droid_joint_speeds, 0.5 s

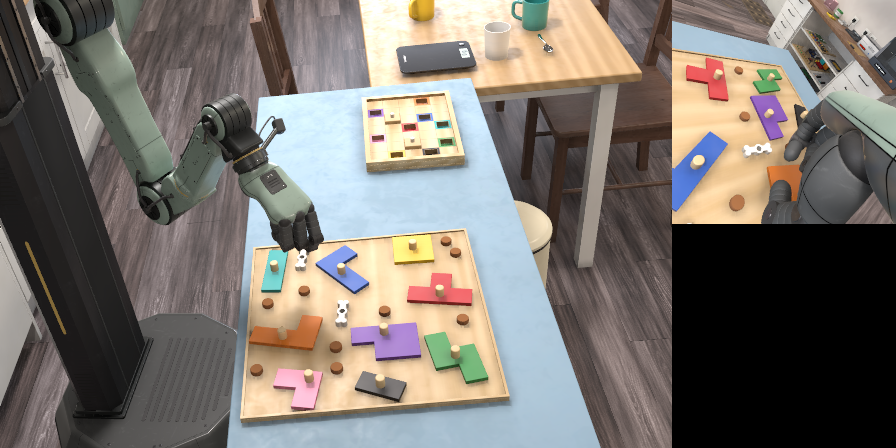R joints 32 13 131 -8 -106 7, 492 -263 933, 2 -2 -100, 73 -69 2, 14, tips 22 33 129, 23 79 130, 8 52 90, -13 48 80. Torso joints 579. Base. Camera 748 -1364 1848, -13 78 -61, 99 9 -9

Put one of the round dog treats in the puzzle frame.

[-0.01, -0.18, -0.12, 0.01, 0.29, 0.03, 0.88, 0.000, 0.000, 0.000, 0.000, 0.000, 0.000, 0.000, 0.000, 0.000, 0.000, 0.000, 0.000, 0.000, 0.000, 0.000, 0.002]
